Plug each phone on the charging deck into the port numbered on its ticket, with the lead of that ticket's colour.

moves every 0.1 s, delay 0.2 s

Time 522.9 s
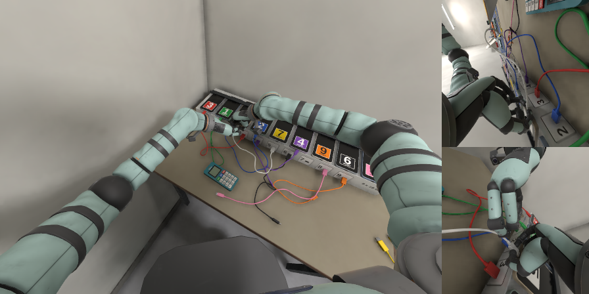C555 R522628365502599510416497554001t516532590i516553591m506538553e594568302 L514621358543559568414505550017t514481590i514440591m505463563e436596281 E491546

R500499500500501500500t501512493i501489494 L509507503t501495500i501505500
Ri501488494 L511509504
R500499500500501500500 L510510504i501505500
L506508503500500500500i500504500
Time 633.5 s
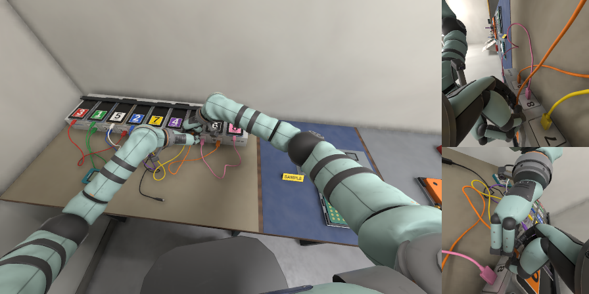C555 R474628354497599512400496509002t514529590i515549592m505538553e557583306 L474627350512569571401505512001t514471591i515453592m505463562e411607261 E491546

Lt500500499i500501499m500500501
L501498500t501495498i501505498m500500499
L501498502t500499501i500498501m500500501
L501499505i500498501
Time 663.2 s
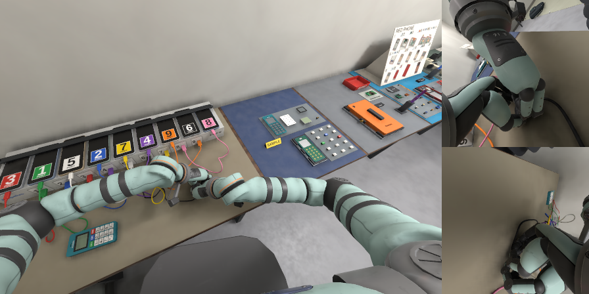C555 R485642306488573568410521462000t514532590i516545591m505537563e582605284 L484643309496599510408500461005t514473591i515446591m505463562e398595266 E491546

R499502498t499499501 Lt500498500
Ri497512506 Lt500498500i500504501
Lt500497500i500504501
Lt500497500
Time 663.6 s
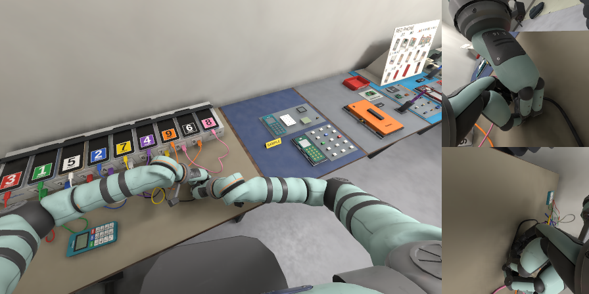C555 R485642306488573568410521462000t514532591i516546591m505537563e582605284 L484644309496599510408500461002t514471590i515449591m505463562e398595266 E491546

Rt500500499 Lt500497500i500505500
Ri497512505 Lt500497500
Lt500497500i500505500
Ri497513506 Lt500497500
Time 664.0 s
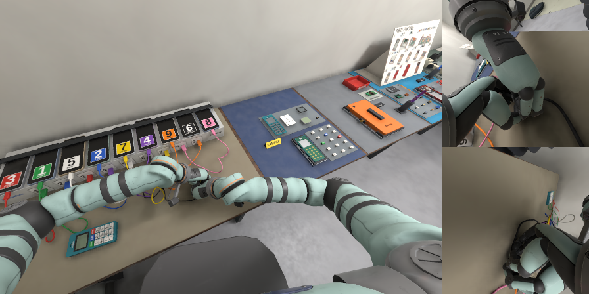C555 R485642306488573568410520462000t514532591i516546591m505537563e582605284 L484643309496599510408500461000t514468591i515452591m505463562e398595266 E491546

Lt500496500i500504500
Rt501500500 Lt500499499i500501500
Lt501496497i501505498m500500498
Ri498514506 Lt501493495i501507496m500500497
hold
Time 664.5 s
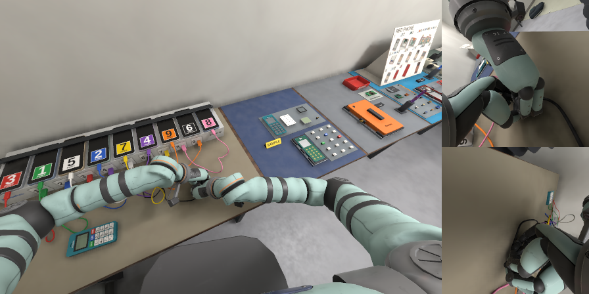C555 R485642306488573568410521462000t514532590i516546592m505537563e582605284 L484643309496599510408500461000t514465591i516455591m505463562e398595266 E491546

Lt501494497m500500497
Ri497514505 Lm500500497
hold
Lm500500497
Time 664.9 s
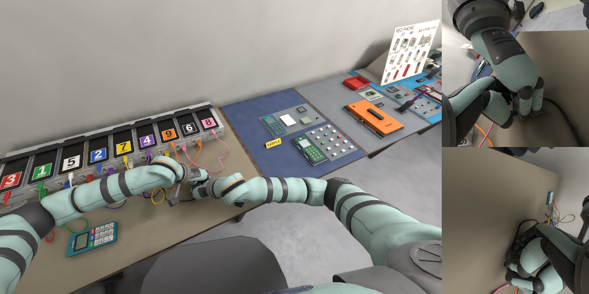C555 R485642306488573568410521462000t515531590i516546592m505537563e582605284 L484644309496599510408500461000t514464589i516456590m505463559e398595266 E491546

Ri497514506
Rt500495500i497521504 Lt501499499i501502500m500500497
Rt499489500i496528502 Lt501500500i500501501
Rt499487500i496533500 Lm500500499
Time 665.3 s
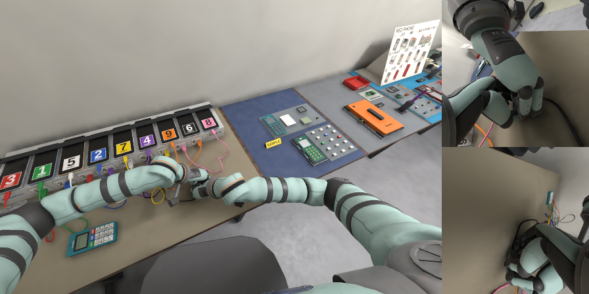C555 R485642306488573568410521462000t515531590i516546591m505537563e582605284 L484644309496599510408500461000t514464589i516456590m506463556e398595266 E491546

Ri496534500 Lm500500501
Ri497525499 Lt500500499m500500502
Li500501500m500500502
Ri498512501 Lm500500502
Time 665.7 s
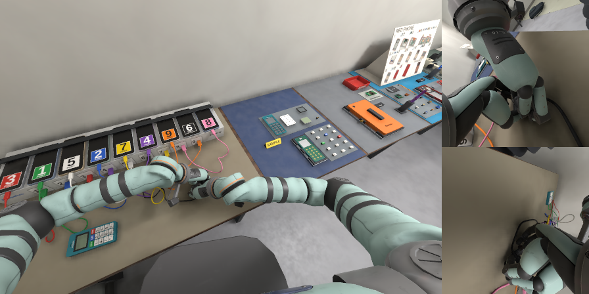C555 R485642306488573567410520462018t514520590i513565591m505537563e582605284 L484644309496599510408500461000t515465590i516456591m506463554e398595266 E491546

Ri498509503 Lt500499500
Ri499507504 Lt500498500
Ri499505504
Ri499504504
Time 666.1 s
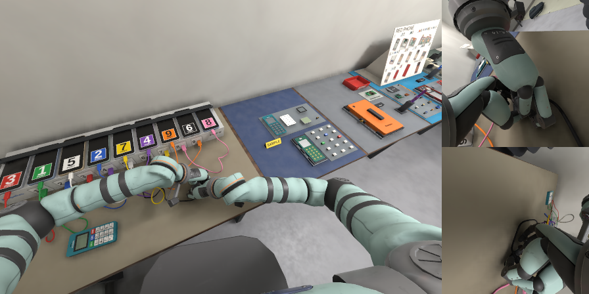C555 R485642306487573567410520462023t514518590i513570589m505537563e582605284 L484644309496599510408500461000t515466589i516456591m506463557e398595266 E491546

Ri499503504 L499501499i500502500
Ri499502504
Ri499501504
Ri499500504
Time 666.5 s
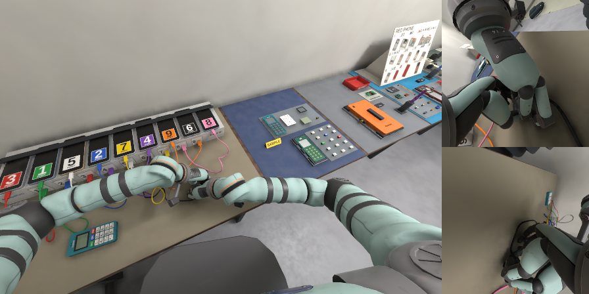C555 R485642306487573567410519462022t514518590i513568591m505537563e582605284 L484644309496599510408500461000t515465590i516455591m506463557e398595266 E491546

Ri500500503
Ri500499503
Ri500499502
Ri500498502
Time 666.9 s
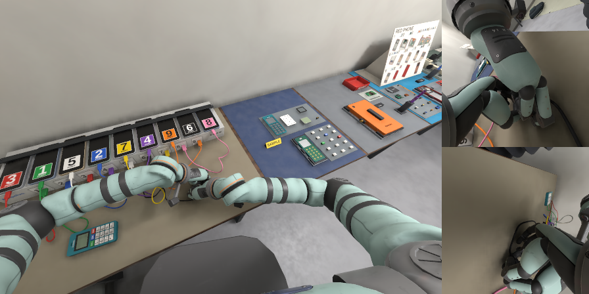C555 R484641306487573567410519461020t514518590i513565593m505537563e582605284 L484644309496599510408500461000t515465590i516455591m506463557e398595266 E491546

Ri500497501
hold
Ri501496501
Ri501495501
hold
Ri501494500
R503504503i501494500
R503503502i501493499
R503501500
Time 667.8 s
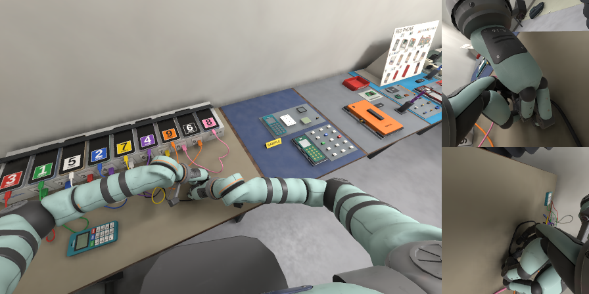C555 R484641306487573567410519461020t514518590i513564593m505537563e582605284 L484644309496599510408500461000t515465590i516455591m506463557e399595266 E491546

R505497497i501494499
R506490493500500500500
R509483491500500502500i500501500 L499500499
R514478491499500503500i500503500 L499498499t501496498i501504499
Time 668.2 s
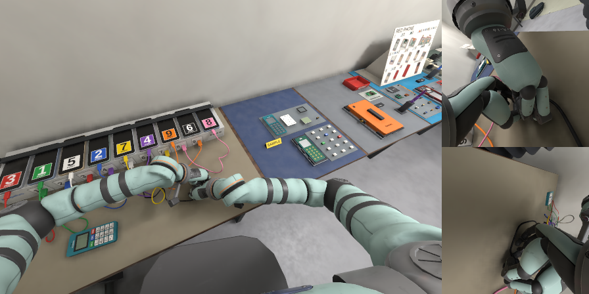C555 R485641305488573567410520462017t514518590i514558592m505537563e583605283 L484643309496599510408500461000t515465590i516456591m506463557e398595266 E491546

R520474496497500503500 L499494499t501493496i501506497m500500499
R525472504494500503500i500502500 L500488499m500500498
R529472513491500502500 L500482500i501506496
R531473520489500500500 L500475499m500500498
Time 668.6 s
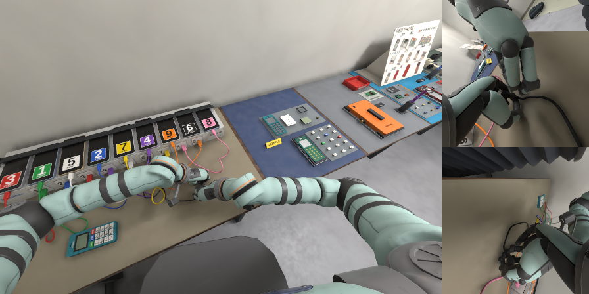C555 R491632302485574566409516461017t514518590i514559592m505537563e590602283 L484643309496599510408500461000t515465590i516456591m506463557e398594266 E491546

R532474526487501499500 L500469499m500499498
R532474530486501499500 L500465499
R531475529487501500500e521456503 L500465499t501497499i501502499m500500498
R527477526488502500500e515467500 L500469499t500499499i500501499m500500499
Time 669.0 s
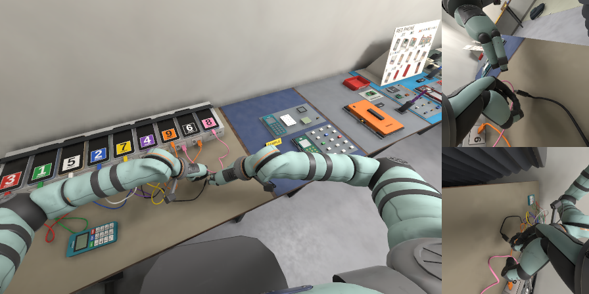C555 R504621309484583553409508460018t514518590i514560592m505537563e603583289 L484633309496599510408500461000t515465590i516456591m506463554e396589269 E491546

R521482520490501500500 L500475499m500500502
R513488513493501500500 L500483499m500500503
R507493506 L500490499
R503496502 L500495499m500500502
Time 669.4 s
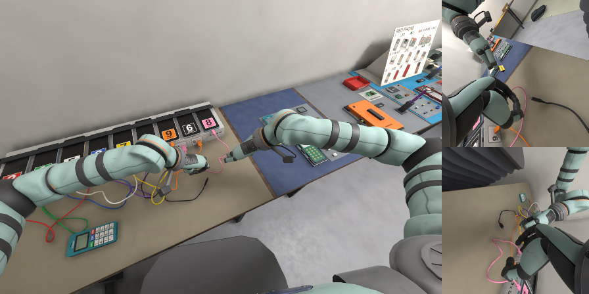C555 R516612320485591538408501461018t514518590i514560592m505537563e611567290 L484620309496599510408500461000t515465590i516456591m506463553e395582273 E491546

hold
Lm500500501
hold
hold
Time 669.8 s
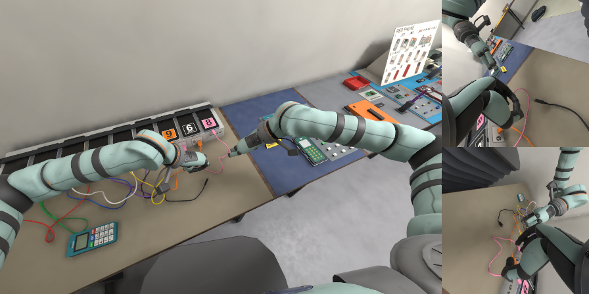C555 R518611322485592535408500461018t514518590i514560592m505537563e612565289 L484617309496599510408500461000t514465590i516456591m506463556e395580274 E491546

Lm500500501
hold
hold
hold
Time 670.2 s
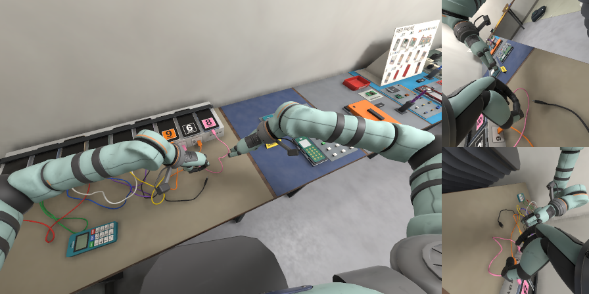C555 R518611322485592535408500461018t514518590i514560592m505537563e612565289 L484617309496599509408500461000t514465590i516456591m506463557e395580274 E491546

hold
hold
hold
hold
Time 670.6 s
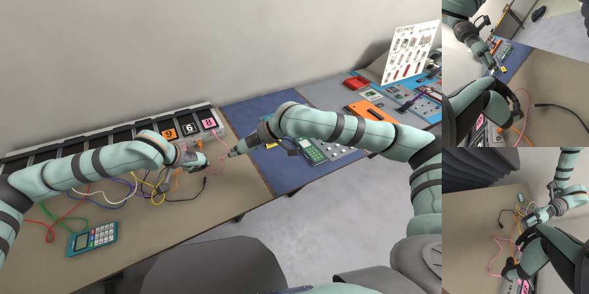C555 R518611322485592535408500461018t514518590i514560592m505537563e612565289 L484617309496599509408500461000t514465590i516456591m506463557e395580274 E491546

hold
hold
hold
hold
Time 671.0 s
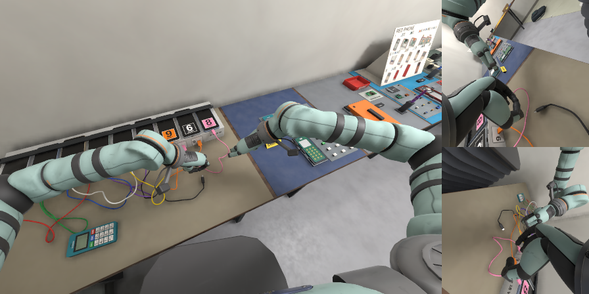C555 R518611322485592535408500461018t514518590i514560592m505537563e612565289 L484617309496599509408500461000t514465590i516456591m506463557e395580274 E491546

hold
hold
L501502500500501503500i500501500
L503506500500503506500t500503500i499497500m500500501
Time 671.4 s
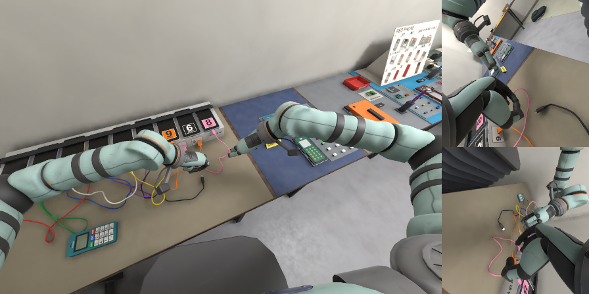C555 R518611322485592535408500461018t514518590i514560592m505537563e612565289 L484617309496599509408500461000t514465590i516456591m506463557e395580274 E491546

L505510500501504509500t500509502i499491501m500500502
L506514501501504512500t500512501i499488500m499499503
L506515501501504514500m500500502
L507515500502504514500i499495500m500501504e523502513
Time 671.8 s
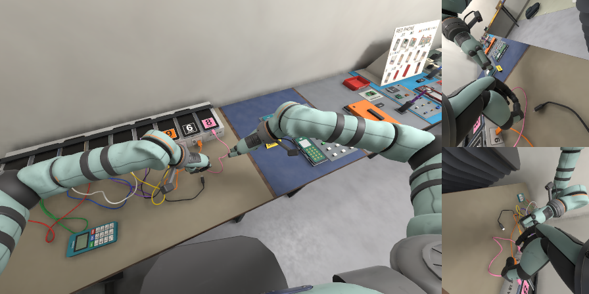C555 R518611322485592535408500461018t514518590i514560592m505537563e612565289 L485620309488599510407492464000t514468590i516453591m506463558e398580277 E491546

L507515500502504513500m500501503
L506515500502504512500
L504514500502503509500
L502513500501501505500
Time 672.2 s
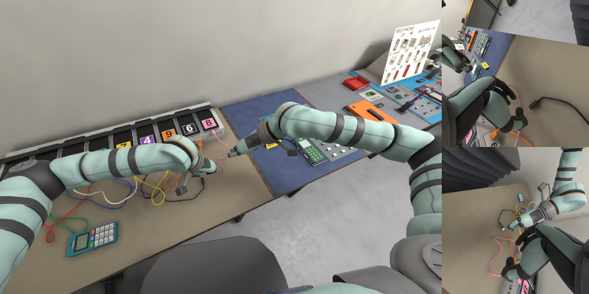C555 R518611322485592535408500461018t514518590i514560592m505537563e611565289 L487628310469594513408474470011t514477591i514444591m505464562e408580283 E491546

L500512499501500502500
L499510499
L497508500500500500500
L496507500
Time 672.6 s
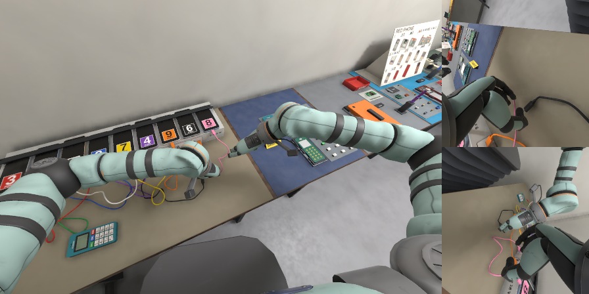C555 R518611322485592535408500461018t514518590i514560592m505537563e611565289 L488634310460590516411466472011t514477591i514444592m505464562e413582284 E491546

L496507500
L496506500
L496506501
L496506501
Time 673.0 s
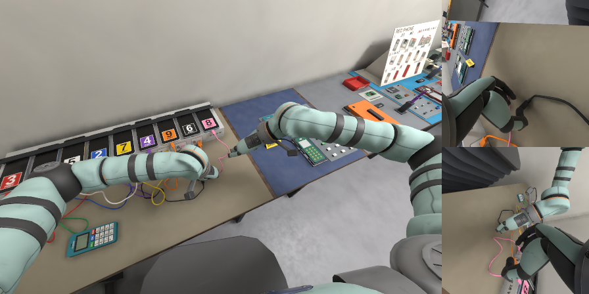C555 R518611322485592535408500461018t514518590i514560592m505537563e611565289 L487638311460590516411465472011t514477591i514444592m505464562e412584283 E491546

L497505500
L498503499
hold
hold
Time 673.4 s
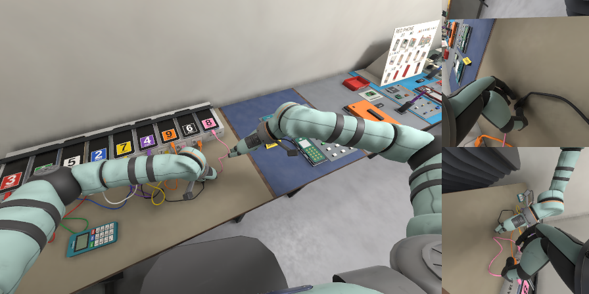C555 R518611322485592535408500461018t514518590i514560592m505537563e611565289 L486642312460590516411466472011t514477591i514444592m505464562e412586282 E491546

hold
Lt500495500i500505500
hold
hold
Li500505500
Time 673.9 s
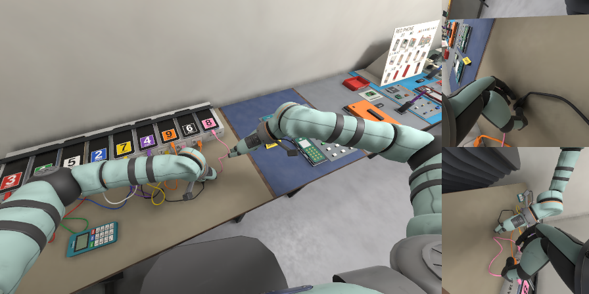C555 R518611322485592535408500461018t514518590i514560592m505537563e611565289 L486642312460590516410466472009t514476591i514445592m505464562e411586282 E491546

Li500505500
Lt500499500
Lt500502499i500501499
Lt501498498i501503498m500500499
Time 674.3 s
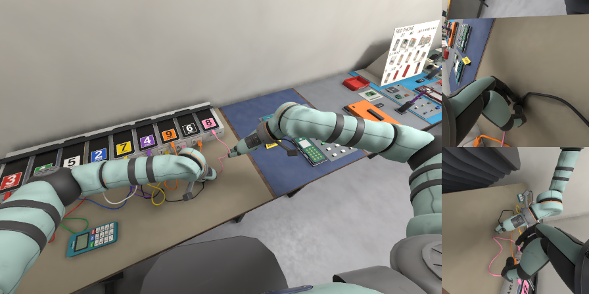C555 R518611322485592535408500461018t514518590i514560592m505537563e611565289 L486642312460590516410466472004t514473591i515450592m505464562e411586281 E491546

L499499500m500500497
L499500500t501497499i501504499
Lt500497499m500500497
Lt500496498i500505498m500500497
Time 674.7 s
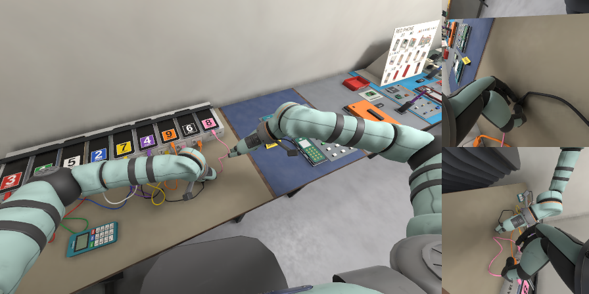C555 R518611322485592535408500461018t514518590i514560592m505537563e611565289 L485642312460590516410466472003t515473590i516451591m505463561e411586282 E491546

Lt500494498
Li501506497m500500497
Lt500493498i501507497
Lt501492497m500500497
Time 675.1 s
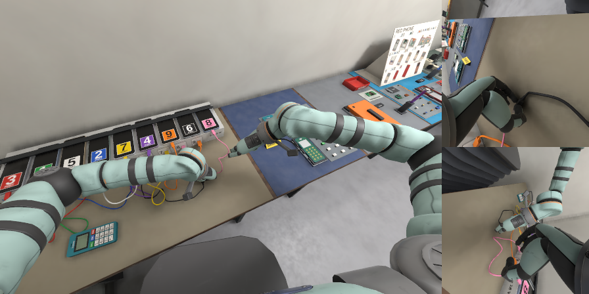C555 R518611322485592535408500461018t514518590i514560592m505537563e611565289 L485642312460590516410466472003t515473590i515452591m505463558e411586282 E491546

hold
hold
L499500499499500491500i502508496m500499498
L498499499498499481500
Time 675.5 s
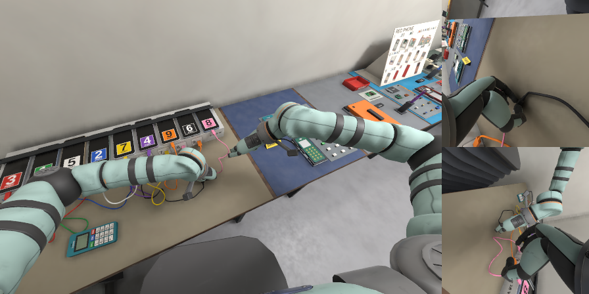C555 R518611322485592535408500461018t514518590i514560592m505537563e611565289 L485642312460590516410466472002t515473590i515452592m505463555e411586282 E491546

L498499499499497475500
L498501499499495475500
L498503499499493483500
L499504499498492493500
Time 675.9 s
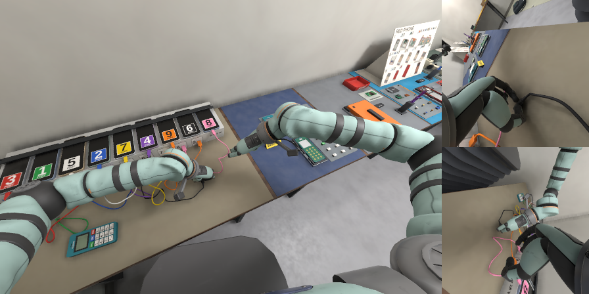C555 R518611322485592535408500461018t514518590i514560592m505537563e612565289 L486643312486598513405491469002t514472590i517452592m505462553e404589274 E491546

L500504499498495498500
R500500500499500500500 L500503499
L500499498501501500500
R500498499 L500493498501503501500
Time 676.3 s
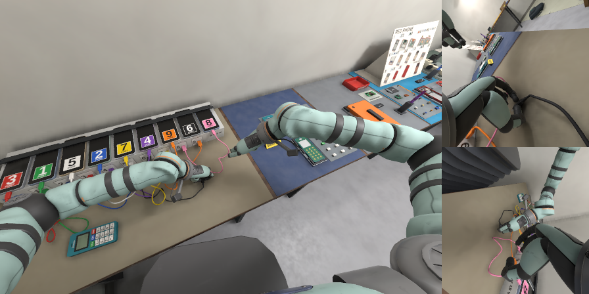C555 R518611323485593535408500461018t514518590i514560592m505537563e611565290 L486643312496599510408500462002t513472589i517452592m505462553e400593269 E491546

L500488499501504501500
L501485499502504501500
L501486498502504500500t502494498i500508494
L500488499502503500500t502495499
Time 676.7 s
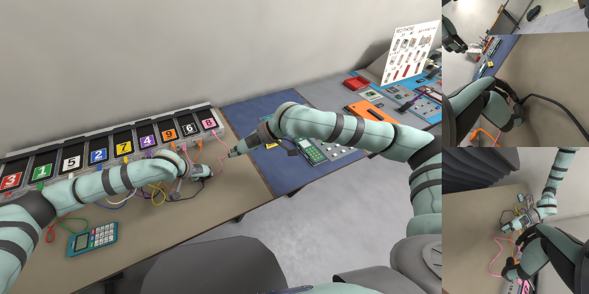C555 R518611322485593534408500461018t514518590i514560592m505537563e611565289 L486640312496599511406500466002t515472590i517452593m505462553e399591270 E491546

L499493500t501498500i500505496
Lt500498500i501504497
Lm500500501
hold
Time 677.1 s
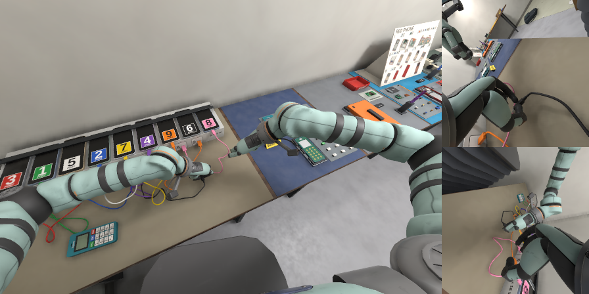C555 R518611322485593534408500461018t514518590i514560592m505537563e611565289 L486636312496599514405500469003t516473591i515453592m505462553e398589271 E491546

hold
L500502499499499500500
L500505499499498501500
L500507499498497501500
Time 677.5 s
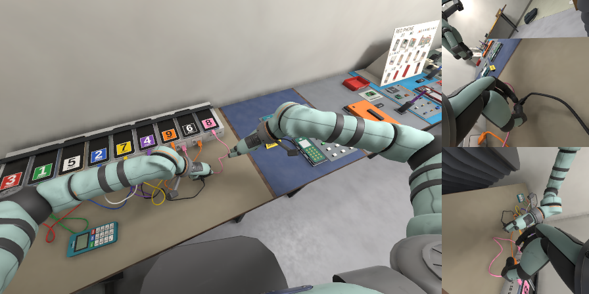C555 R518611322485593534408500461018t514518590i514560592m505537563e611565289 L486636312496599513405500469003t516473591i516453592m505462554e398588271 E491546

L500508499498497501500
L500509499498497502500
L500508499499496502500
L500507499499497501500
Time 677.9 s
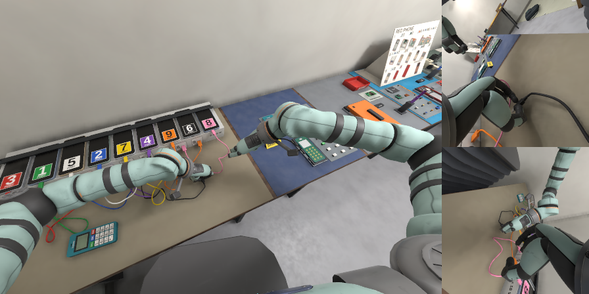C555 R518611322485593534408500461018t514518590i514560592m505537563e611565289 L486640312493599510406497465003t516473591i516453592m505462554e400590271 E491546

L500506499499498501500
L500504498t500496498m500500501
L500502498500499500500t500494498m501500500
Lt500493497i500504499m500500499
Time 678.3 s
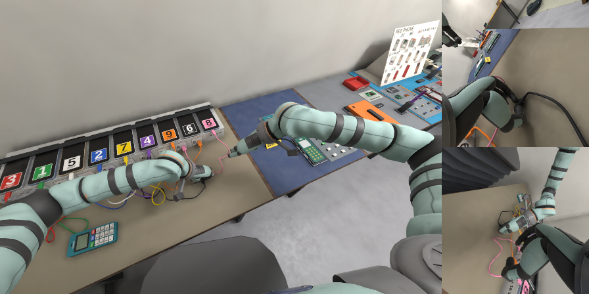C555 R518611322485593534408500461018t514518590i514560592m505537563e611565290 L486643312491599508408495461004t515474591i516453590m505462554e401592271 E491546

Lt501492497i501505499
hold
L500503498t501494498i501504499
L500504498t501496499i500502500
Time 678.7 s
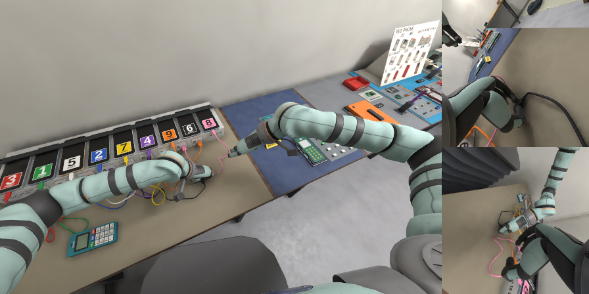C555 R518611322485593534408500461018t514518590i514560592m505537563e611565290 L486643312491599508408495460003t515474590i516453590m505462553e402592271 E491546

L499504498
L499504498m500500501
Lt501496499i500501501m500500502
hold
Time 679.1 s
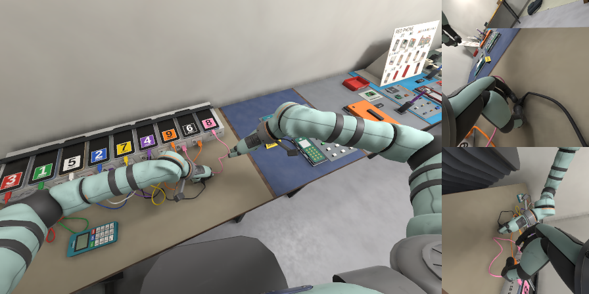C555 R518611322485593534408500461018t514518590i514560592m505537563e611565290 L486644312492599508408495460004t515474591i516454590m505462553e402592271 E491546

Li500500501m500500502
Lm500501502
hold
Lt501497499m500500502
Lt501495499i500501501
Lt501492497i500503499
Lt501489496i501506498m500500499
L500500499500501499500t501489495m500500498
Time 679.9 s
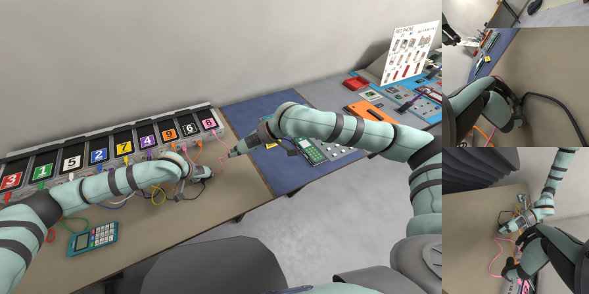C555 R518611322485593534408500461018t514518590i514560592m505537563e611565290 L486644312492599508408495460003t515474591i516453590m505463557e401592271 E491546

L500499499501501497500
Lm500500498
hold
Lt502491496m500500498
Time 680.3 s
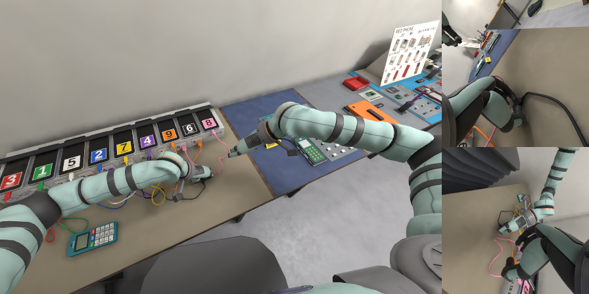C555 R518611322485593534408500461018t514518590i514560592m505537563e611565290 L486644312494599509408498461002t515473590i516453591m505463556e401593270 E491546

hold
hold
hold
hold
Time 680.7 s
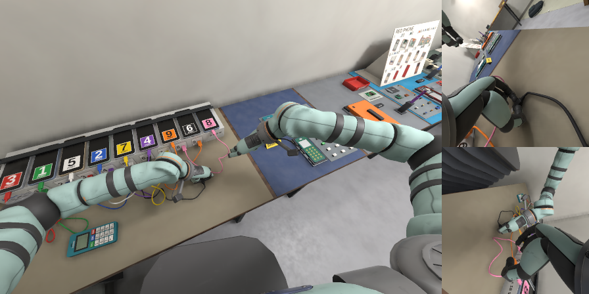C555 R518611322485593534408500461018t514518590i514560592m505537563e611565289 L486644312494599509408498461002t515473590i516453591m505463554e401593270 E491546

L500498499
L500496499
L500492499
L499487500
L498479502t501493497m500499499
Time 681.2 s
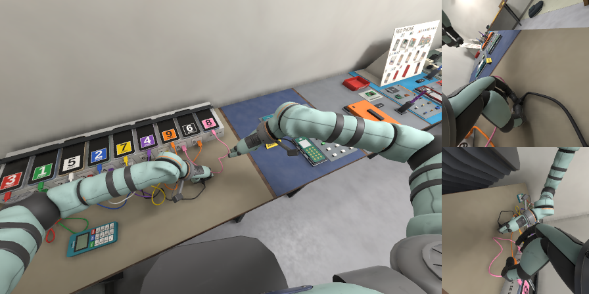C555 R518611322485593534408500461018t514518590i514560592m505537563e611565289 L486643312494599509408498461002t515472590i516453591m505463553e400592270 E491546

R498499499501500500500 L498472505t500496499i500505497
R494498500503500501500 L496470513t500499500i500503498
R488498501505500503500 L494471522500500499500m500500501
R478497503509500506500 L493477533i501503497
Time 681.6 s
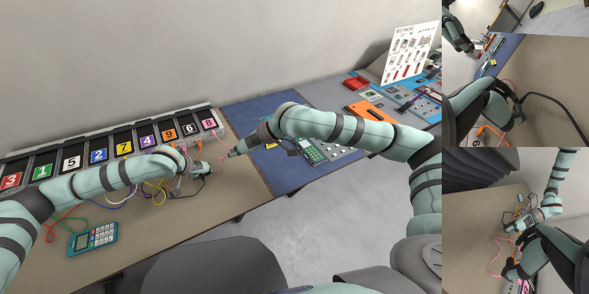C555 R518611322485593535408500461018t514518590i514560592m505537563e611565290 L486635313494599509408498461001t516471589i516452592m505462553e399588272 E491546

R467495506514501509500 L493484540m500501502
R460496508517501510500 L494490542501500499500t500497499i501504497
R458499510517501510500 L495495540
R462505513515501508500 L497497533t500495498i501505497m500500499
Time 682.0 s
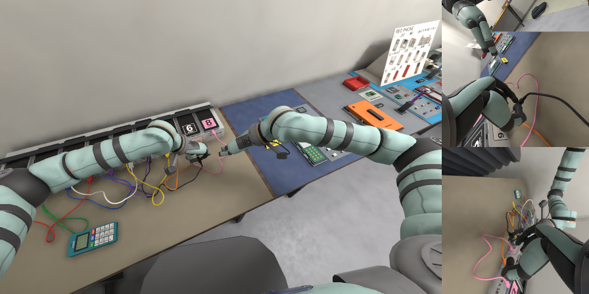C555 R509610325478586547408498462018t514518590i514560592m505537563e607571292 L483626327495599509408499461002t516472590i516452592m505462554e400579279 E491546

R469510515511500506500 L499499525i501506497
R479513515506500503500 L500499516t500494497i501507496
R487515513 L500499508t500493497
R492511510 L500498503t500495498m500499499
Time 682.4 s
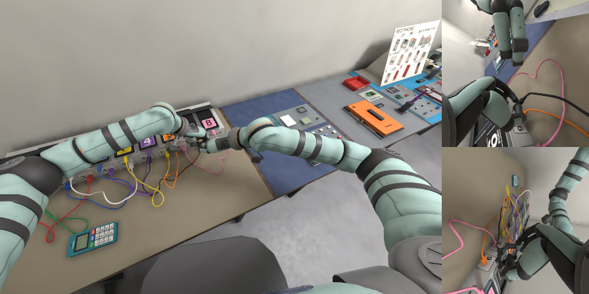C555 R492612331469571564408495461018t514518590i514560592m505537563e596584294 L482625342496599509408500461002t516472590i516452592m505463554e406577283 E491546

R495506506 L500498500t500497499i501505497
R497503502 Lt500498500i501504498m500500501
R499500500
hold
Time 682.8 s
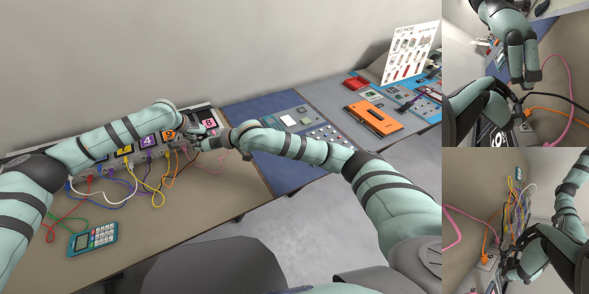C555 R488617336469569565408495461018t514518590i514560592m505537563e591587295 L482625344496599510408500461002t515472590i515452592m505462553e408577284 E491546

hold
L499499499501502494500
L497499498502504487500
L495499498502506481500
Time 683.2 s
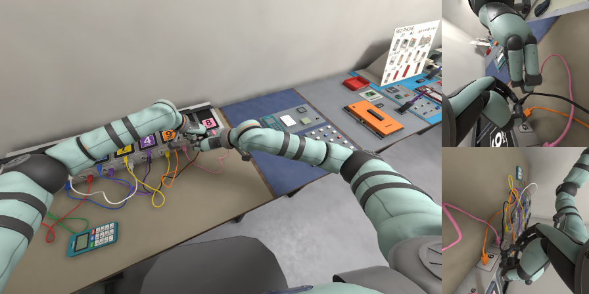C555 R488618337469569565408495461018t514518590i514560592m505537563e591587295 L482625344496599510408500461002t515472590i516453592m505463554e408577284 E491546

L494499499502508476500t499497499i500504497
L494500499502508474500t500496499i501505497
L495500499502507474500t500495498i501505496m500500499
L496500499501505478500i501506496
